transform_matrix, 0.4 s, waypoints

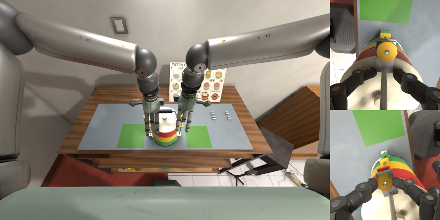R 457 -97 230, -1 0 -100, -98 20 1, 19, tips 0 -19 144, 23 78 145, 0 17 146, -23 78 145. L 456 57 220, 2 0 -100, 100 1 2, 24, tips 0 22 142, 23 -100 131, 0 -20 144, -23 -96 135. Base. Head 0 52. Camera 128 -1 699, 61 0 -79, 0 -100 0
right matrix: -0.195 -0.981 -0.009 0.457 -0.981 0.195 0.005 -0.097 -0.003 0.010 -1.000 0.230; gripper: 0.019; thumb: 0.000 -0.019 0.144; index: 0.023 0.078 0.145; middle: 0.000 0.017 0.146; ring: -0.023 0.078 0.145
left matrix: -0.010 1.000 0.016 0.456 1.000 0.010 -0.002 0.057 -0.002 0.016 -1.000 0.220; gripper: 0.024; thumb: 0.000 0.022 0.142; index: 0.023 -0.100 0.131; middle: 0.000 -0.020 0.144; ring: -0.023 -0.096 0.135
base: 0.000 0.000 0.000
head: -0.001 0.907

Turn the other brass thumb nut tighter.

right matrix: -0.336 -0.942 -0.011 0.459 -0.942 0.336 0.005 -0.097 -0.002 0.012 -1.000 0.230; gripper: 0.004; thumb: 0.000 0.007 0.131; middle: 0.000 -0.021 0.123
left matrix: -0.010 1.000 0.001 0.455 1.000 0.010 0.003 0.058 0.003 0.001 -1.000 0.210; gripper: 0.035; thumb: 0.000 0.028 0.145; index: 0.023 -0.100 0.132; middle: 0.000 -0.026 0.146; ring: -0.023 -0.101 0.131
base: -0.001 0.000 0.000
head: 0.001 0.907
